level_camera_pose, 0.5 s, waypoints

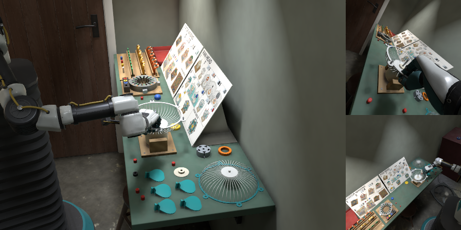R -105 717 1133, 9 90 42, 21 -43 88, 0, tips 15 39 124, 21 50 126, 4 50 125, -12 51 122, -28 61 109. Base. Camera 848, 0 50 87, 100 1 0
R474679533509590542521457588000t500500500i500500500m500500500r500500500l500500500 B500500500

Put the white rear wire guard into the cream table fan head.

R474681533509590542521457588000t501520492i498486494m500498499r500497499
